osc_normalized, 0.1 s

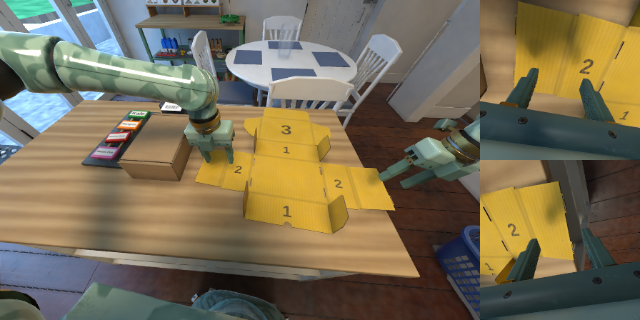R 509 -349 60, -1 27 -96, 3 -96 -27, 60. L 494 130 59, 0 -13 -99, 2 -99 13, 60. Base. Camera 209 14 420, 62 12 -77, 19 -98 0

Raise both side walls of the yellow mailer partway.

[0.001, -0.015, -0.105, -0.007, -0.002, 0.009, -0.09, 0.001, 0.014, -0.090, -0.017, -0.003, 0.001, -0.10, 0.000, 0.000, 0.000]
